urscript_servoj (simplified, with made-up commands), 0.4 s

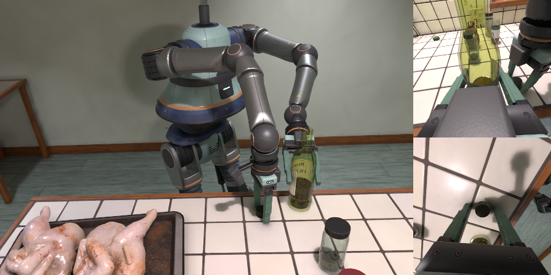R joints 101 -22 128 70 -114 -62 -99, 538 -284 925, 0 -1 -100, -87 50 0, 56. L joints 87 -3 -114 65 8 -16 96, 602 -194 1013, 60 -70 -38, -76 -65 0, 63. Torso joints 407. Camera 938 -822 1539, -65 58 -49, 69 73 -6
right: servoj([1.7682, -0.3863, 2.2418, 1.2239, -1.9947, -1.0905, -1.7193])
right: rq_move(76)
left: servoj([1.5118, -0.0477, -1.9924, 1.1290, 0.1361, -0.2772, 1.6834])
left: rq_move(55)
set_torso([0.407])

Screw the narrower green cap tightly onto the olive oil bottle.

right: servoj([1.7699, -0.3881, 2.2424, 1.2281, -1.9939, -1.0897, -1.7217])
right: rq_move(204)
left: servoj([1.5123, -0.0480, -1.9928, 1.1290, 0.1370, -0.2774, 1.6835])
left: rq_move(86)
